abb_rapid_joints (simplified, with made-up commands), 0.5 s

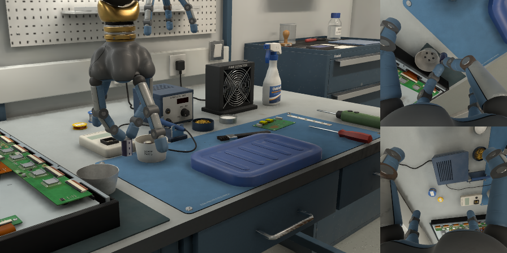R joints 52 90 -81 89 90 -99 -44, 746 -360 1090, 0 0 -100, 17 99 0, 195, tips 0 -110 179, 109 0 179, 0 109 179, -109 0 179. L joints 40 83 -95 91 83 -85 96, 739 194 918, -1 0 -100, -71 -70 1, 3, tips 0 12 178, 116 0 177, 1 -11 178, -121 0 175. Torso joints 329. Camera 544 1024 1168, 8 -96 -27, -100 -8 -1
T_ROB_R: MoveAbsJ [52.0,90.2,-81.3,88.5,89.7,-98.8,-43.7], v10, fine, tool0;
T_ROB_R: g_MoveTo 195.4;
T_ROB_R: Set_thumb [0.0,-109.6,178.9];
T_ROB_R: Set_index [109.4,0.0,179.0];
T_ROB_R: Set_middle [0.0,109.4,179.0];
T_ROB_R: Set_ring [-109.4,0.0,179.0];
T_ROB_L: MoveAbsJ [39.6,82.9,-95.4,90.6,83.0,-84.8,96.2], v10, fine, tool0;
T_ROB_L: g_MoveTo 2.9;
T_ROB_L: Set_thumb [0.0,11.7,178.3];
T_ROB_L: Set_index [115.8,0.0,176.8];
T_ROB_L: Set_middle [0.8,-10.7,178.0];
T_ROB_L: Set_ring [-121.3,0.0,175.3];
Set_torso [329.0];

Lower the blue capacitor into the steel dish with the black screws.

T_ROB_R: MoveAbsJ [52.0,90.2,-81.2,88.6,89.8,-98.8,-43.6], v10, fine, tool0;
T_ROB_L: MoveAbsJ [36.8,82.0,-94.3,79.0,82.5,-84.1,87.4], v150, fine, tool0;
T_ROB_L: g_MoveTo 0.0;
T_ROB_L: Set_thumb [0.0,3.0,173.3];
T_ROB_L: Set_index [115.4,0.0,176.9];
T_ROB_L: Set_middle [0.2,1.4,170.8];
T_ROB_L: Set_ring [-120.9,0.0,175.5];
